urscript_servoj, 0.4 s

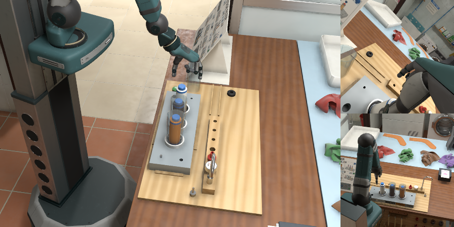R joints -18 22 137 -16 -1, 469 147 195, 0 -1 -100, 95 31 -1, 56, tips 15 -2 125, 15 95 125, 6 43 75. Torso joints 776. Base. Camera 923 -1009 1096, -31 68 -66, 90 43 3
servoj([-0.3100, 0.3756, 2.3974, -0.2721, -0.0106])
rq_move(107)
set_thumb([0.015, -0.002, 0.125])
set_index([0.015, 0.095, 0.125])
set_middle([0.006, 0.043, 0.075])
set_torso([0.776])
set_base([0.000, 0.000, 0.0000])

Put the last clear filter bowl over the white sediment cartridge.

servoj([-0.5238, 0.4620, 2.3086, -0.2710, 0.0021])
set_index([0.016, 0.095, 0.125])
set_middle([0.006, 0.043, 0.074])
set_base([0.000, 0.000, 0.0002])
